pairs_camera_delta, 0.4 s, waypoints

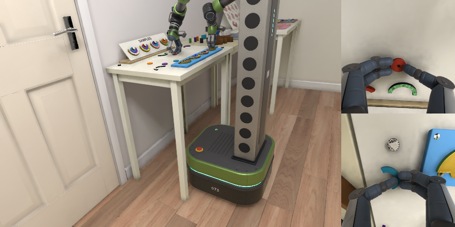R 280 -439 1496, 9 90 44, -44 43 -79, 2, tips 0 -10 129, 12 9 131, -12 9 131. L 27 -373 1415, 9 90 43, -56 40 -72, 19, tips 0 18 129, 12 -18 131, -12 -19 130. Base. Camera 1087, -9 -90 -44

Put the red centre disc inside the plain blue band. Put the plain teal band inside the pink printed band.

R: position x=+0 y=+1 z=+0 rotation rx=+0.1 ry=-0.3 rz=+0.5 grip=-2 thumb thumb_x=+0 thumb_y=+8 thumb_z=-5 index index_x=+0 index_y=-8 index_z=-4 middle middle_x=+0 middle_y=-8 middle_z=-4 | L: position x=-1 y=-5 z=-3 grip=-15 thumb thumb_x=+0 thumb_y=-7 thumb_z=-3 index index_x=+0 index_y=+6 index_z=-2 middle middle_x=+0 middle_y=+6 middle_z=-2 | base forward=+0 left=+0 turn_left=+0.0
